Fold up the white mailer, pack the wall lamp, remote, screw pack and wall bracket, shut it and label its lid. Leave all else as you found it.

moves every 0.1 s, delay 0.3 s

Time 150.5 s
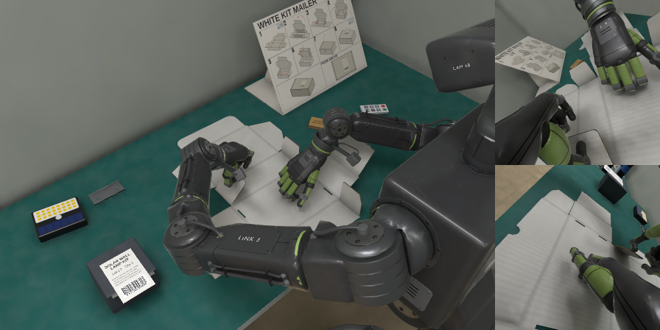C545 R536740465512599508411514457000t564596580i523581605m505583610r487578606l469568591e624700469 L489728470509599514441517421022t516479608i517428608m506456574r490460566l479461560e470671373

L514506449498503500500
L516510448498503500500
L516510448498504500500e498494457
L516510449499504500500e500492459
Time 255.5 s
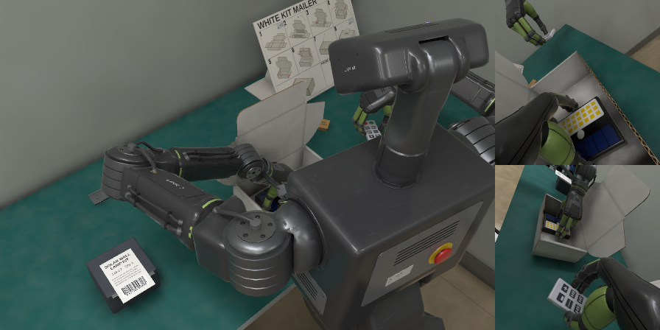C545 R580710495500600500401500485035t513517624i523568624m506566626r489543556l478542551e652671447 L517733455500600500422500437096t515512623i524395624m506394626r490460566l479461560e441655401

Rt501522496i499496499m500484493 L476469477500491500500i500515501e478480472
L467484467499488500500t500489500i500510500m500511500e473493460
L463491465500486500500t500497500i500502500m500510500e472499453
L461498463499484500500t500498500i500503500m500505500e475503448
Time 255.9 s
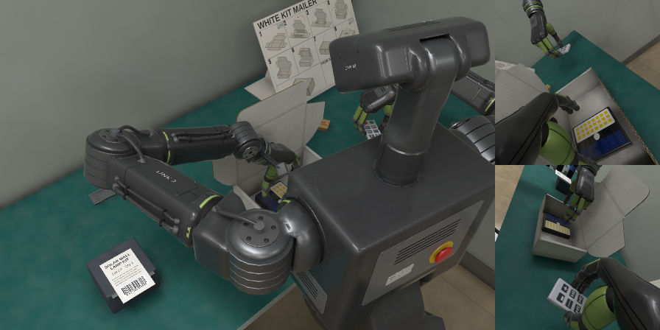C545 R580710495500600500401500485035t513517624i523568624m506566626r489543556l478542551e652670447 L514715452500600501426500433081t515500625i524406626m506402626r490460566l479461560e436642397

L461498463499484500500i500498500m500500499
L462498463500485500500t500493500i500501500m500500499r500500499l500500499
L462498463500485500500t500500499i500501500m500502500r499500500l500499500
L461498464499484500500t500495500i500504500m500505500r500500499l500500499
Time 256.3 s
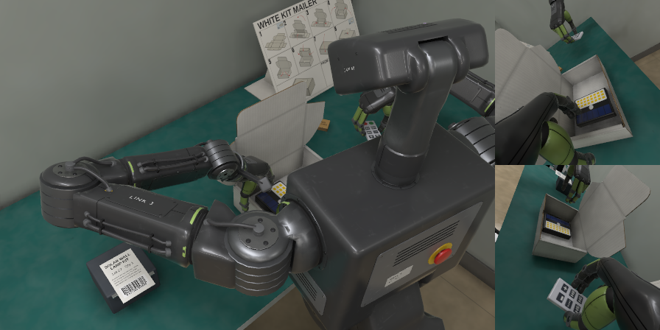C545 R580710495500600500401500485035t514517624i523568624m507566626r489543556l478542551e652671447 L497712437500600500443500418066t515493625i524412626m506412626r490460566l479461560e424641377

L460498467499484500500t500503500i500502500m500502501r500500501l500500501
L457498476500483500500
L454499488500482500500m500499500
L453500505499482500500
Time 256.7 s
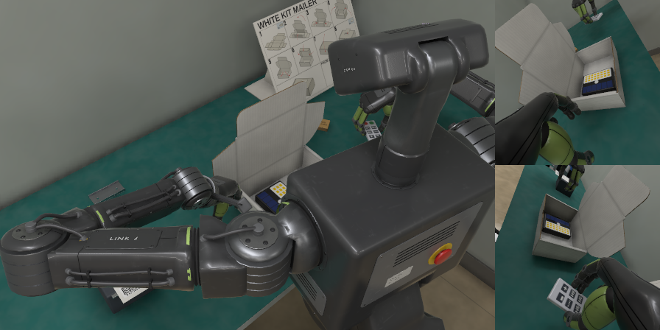C545 R580710495500600500401500485035t514517624i523568624m507566626r489543556l478542551e652671447 L480711421500600500464500407061t515490624i524414626m506414625r490460566l479461559e419643348

L454501519499483501500r500500499e498494502
L456501528499484501500
L457501533500484501500
L458501534500484500500
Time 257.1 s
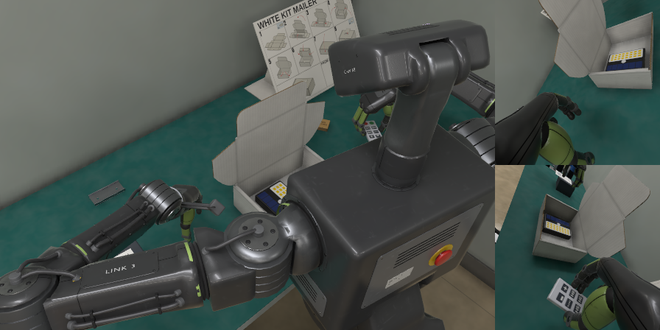C545 R580710494500600500401500485035t514517624i523568624m507566626r489543556l478542551e652671447 L459711418501600500490500401063t515492625i524414626m506414625r490460567l479461560e421643328

L458501533500484501500
L458501532500484501500
L458501532500484501500
R500499499t502522495 L458500533500484501500e499498532
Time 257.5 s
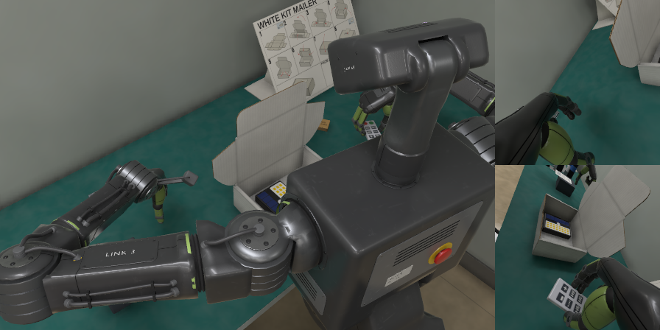C545 R580710495500600500401500485035t514517624i523568624m507566626r489543556l478542551e652670447 L440712433501600500514500401064t515492625i524414626m506414625r490460566l479461560e420641337

L458500534500485501500e501498534
L457500534501485501500e502499535
L458501533501484501500
L458500533500484501500
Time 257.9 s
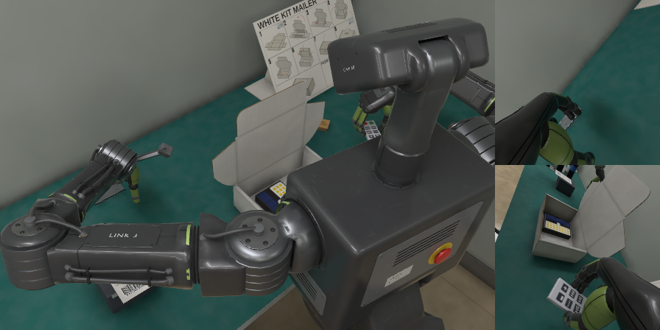C545 R580710495500600500401500485035t515517624i523568624m507566626r489543556l478542551e652670447 L422712447501600499537499407064t515492625i524414626m506414625r490460566l479461560e419641350

L461500530500485501500
L476499519501491501500
L492500505
L499499499
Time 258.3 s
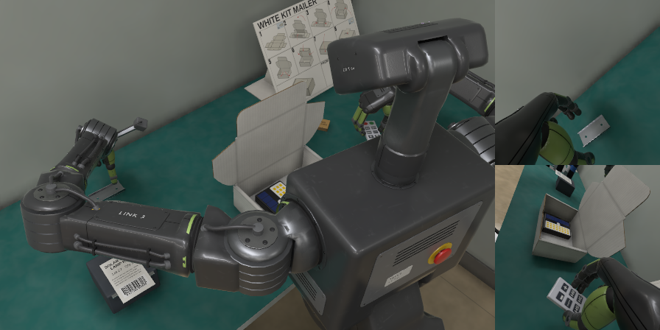C545 R580710495500600500401500485035t516517624i523568624m507566626r489543556l478542551e652670447 L404713462501600500558499419064t515492625i524414626m506414625r490460566l479461560e421642366

Rt499522495 L500498498500500501500
hold
hold
hold
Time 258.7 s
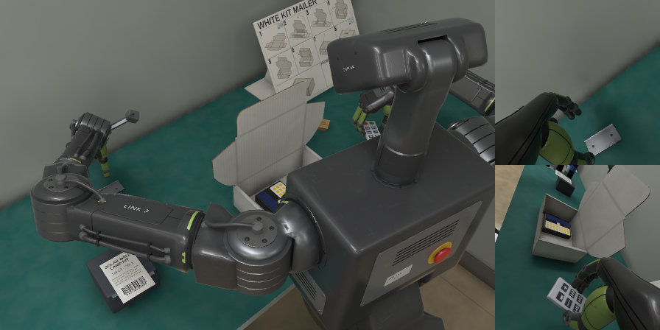C545 R580710495500600500401500485035t516517624i523568624m507566626r489543556l478542551e652670446 L400713465501600500562500422064t515492625i524414626m506414625r490460566l479461560e422643372

hold
L500499499
L499500499
hold
L500499499
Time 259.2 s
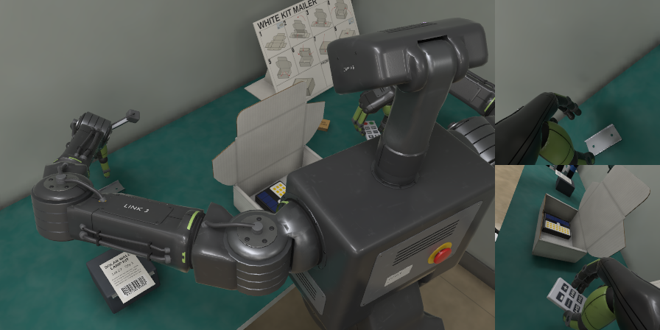C545 R580710495500600500401500485035t515517624i523568624m507566626r489543556l478542551e652670447 L400713465500600500562500422064t515492625i524414626m506414625r490460566l479461560e423643372

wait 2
R481499486500495500500 L499522499
R463500474500491500500 L499545500e506519512
R455500469500490500500 L499551500
R455499469500490500500 L499543500
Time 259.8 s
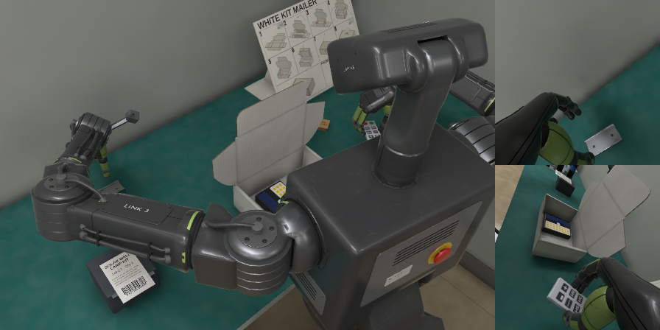C545 R580710495500600500401500485035t515517624i523568624m507566626r489543556l478542551e652670447 L400713466500600500562500422064t515492625i524414626m506414625r490460566l479461560e423643372

R456500468500489500500 L500536499
R456500469500489500500i500496499m499483492 L501526499t500496500i500503500m500505500
R457500469500490500500 L501513499
R457500469500490501500 L501506498i500504500m500505501
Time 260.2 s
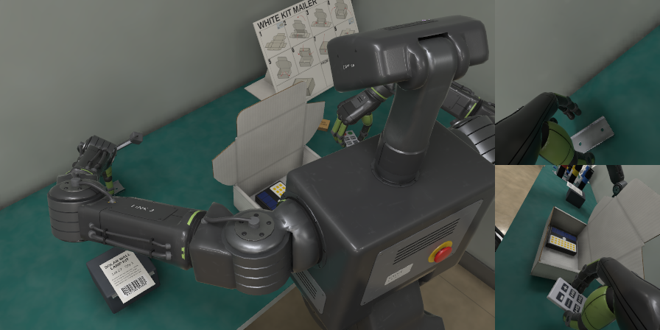C545 R562710483500600500404500471035t515517624i523568624m507566626r489543556l478542551e643678451 L399733466500600500562500422064t515492625i524414626m506414625r490460566l479461560e425652377

R456500470500490501500 Lt500496500m500505501
R456502470500490500500 Li500504500
R459507472500490500500 Li500504500m500505500
R465516475500492500500 Li500505500m500505500
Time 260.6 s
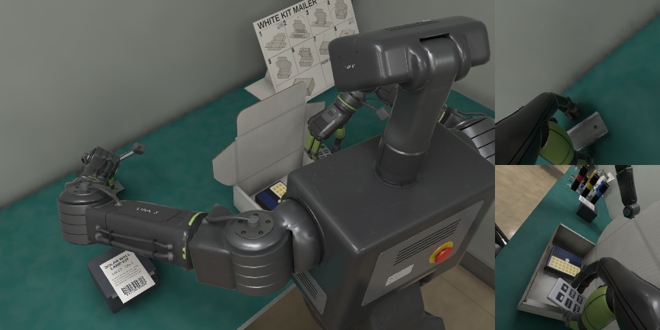C545 R543711470500600500410500456035t515517624i523568624m507566625r489543556l478542551e628686456 L399738466499600501562501422060t515491625i523416626m506416625r490460566l479461560e427656379

R480530484500495501500 Li500505500
R494541494 Lt500500499i500505500m501500500
R501537499 Li500506500m500499500
R502526500t499517497i500498499m499487494
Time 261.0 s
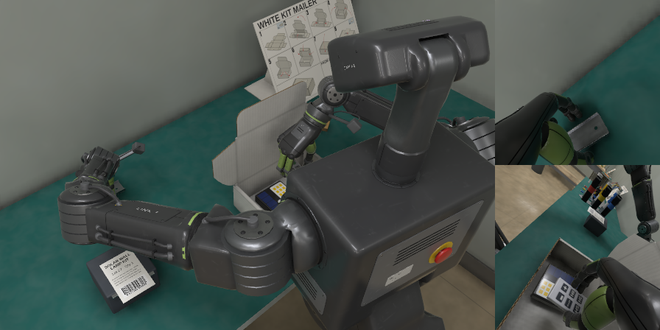C545 R527714460501600500417500445035t515517624i523568624m507566625r489543556l478542551e611692459 L399738467499600501562501422057t515491625i524420626m506418625r490460566l479461560e427656379

R501512500t499506500i500499500m500496499 Li500506499
Rt500499500i500501500m500501500 Lt500500501i500506499
Rt500497499i500503500m500503500 L503505496498500499500
Rt500496499i500506500m500505500 Li500505500
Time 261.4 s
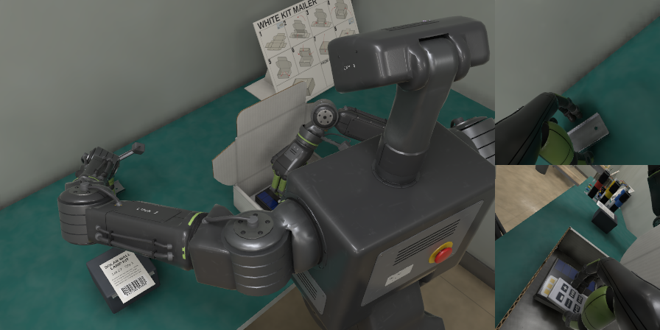C545 R524729457500600499418500442035t515517624i523568624m507566625r489543556l478542551e611697454 L399738467499600501562502422056t515491624i524421626m506419625r490460566l479461560e427657379

Rt500492500i500511501m500517500r500498504l500499504 Li500504500
Rt500495501i500510501m500519500l500499503 Li500504500
Rt500501500m499517499r500498507l501498506 Li500505500m500500501
R500500499t500504500m499510499l501500503
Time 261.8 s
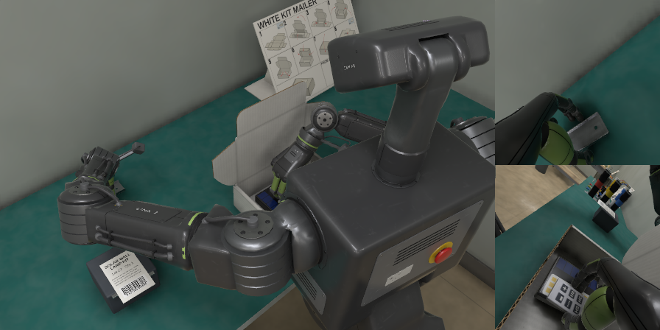C545 R524731457500600500418499443041t515513624i523571624m507568625r489543556l478542551e612697454 L399738467500600501562501422052t515490624i524428625m506418625r490460566l479461560e427656379

Rm499500500r500500504l500500503 Li500505500
Ri501501500m500494501l500500502 Lt500494500i500502500m500502500l500500499
Rr500500502 L502506496t501485498i499505498m500506499r500499498l500500497
Ri501502500m501495500 Lt501477497i499509497m500509498r500500497l501500497
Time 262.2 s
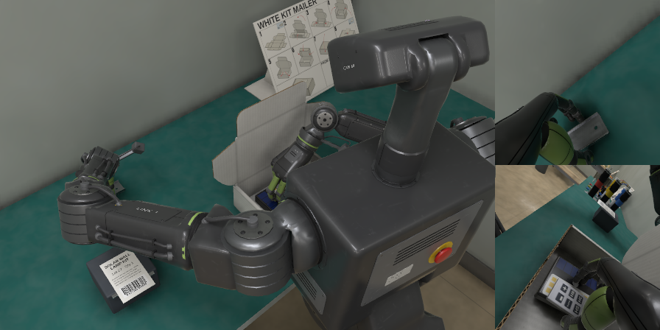C545 R524731457500600500418499443058t515511624i523580625m506588624r490541562l478540556e612697454 L399738467500600501562501422050t515490625i524431625m506418625r490460566l479461560e427656379

Ri500501500m500496500l501500501 Lt501477496m500509498r500500497
R500498500m500497500r500499501 L500504498t502477496i499510498m500508499r500500497l501499497
R500486501 L499501499t502478496i498511497m500506499r500500497
R500472501m501500500l500499501 L499494499i498512498m500505500r500500497
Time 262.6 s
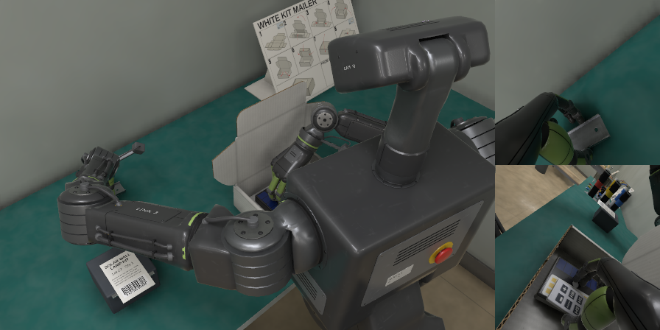C545 R524731457499600500418499443055t515512624i524581625m506583625r490541565l478540558e612697454 L399739466500600500562500422042t515486624i523435624m506423624r490460564l479461558e427656379

R502460502m500501500 L500474499t503479496r500500497l500500498e494484494
R507455503500502500500t500494500i500506500m500507500 L500451499i498516496l500500498e491472488
R522466512500506500500t500485500i500515500m500516500 L502440498r500499497l500499498e491472488
R537483523500509500500 L502444498e494475491
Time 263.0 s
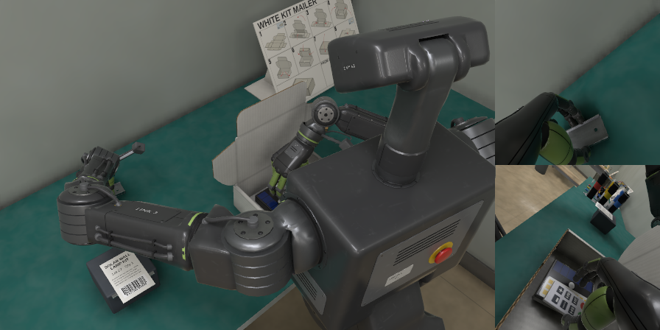C545 R524725457500600500418499443054t515512624i524582625m506580625r490540566l479540559e611695455 L399738466500600500562499422035t514482624i524433625m506430623r490460561l479460555e427656379

R544494529500511500500 L503465499
R544497530500512500500 Lt504481496m500504498r499499499l500499499
R544499530499512499500 L501499501
R544499530499512499500
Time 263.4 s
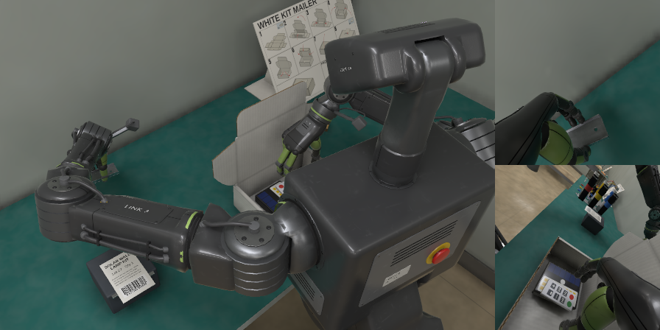C545 R532712463500600500414500449079t515500625i524594625m507594625r490540566l478539560e619690459 L399717466500600500562500422035t514482624i524433626m506430624r490459558l479459552e423645373

R544499529500511500500 Lr500499499l500500499
R544498528501511500500
R544498528500512500500
R543499530500512500500
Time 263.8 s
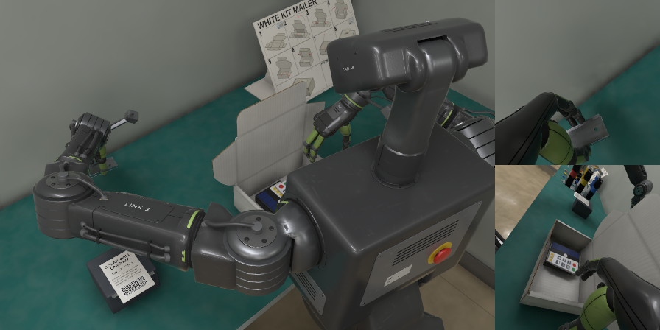C545 R549711474500600499407500463084t515497624i524596625m507596625r490540566l478539560e636682454 L399714466500600500562500422035t514482624i524433626m506430623r490458557l478458552e423643373

R537499535500513499500
R528499540500514499500 L500499499
R509500543500514499500
R490501544501514499500
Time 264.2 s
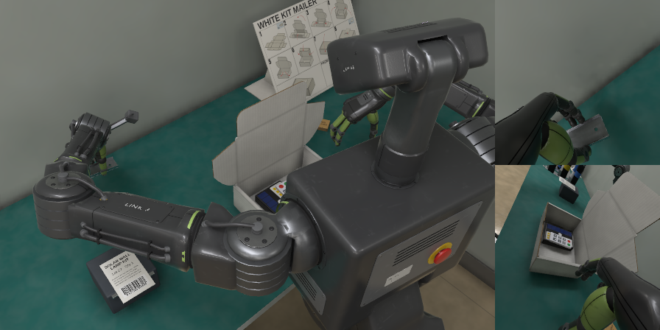C545 R570710489499600500402499482084t515497624i524596625m507596625r490540566l478539560e649673448 L399713466500600500562500422035t515482624i524433626m506430623r490458556l478458551e423643373

R475500543501513499500 Lt504481496i498517494r500499500
R468500541501512499500
R465500539501511499500
R465501539501511500500
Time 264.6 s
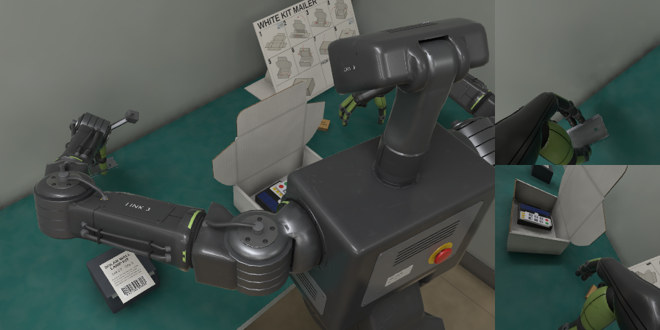C545 R576711508500600499400500504084t515497624i524596625m507596625r490540566l478539560e645674452 L399713466500600500562500422035t515482624i524433626m506430623r490458556l478458551e423643373

R465500539502512500500
R468500536502511499500
R479499522
R492498507501502500500
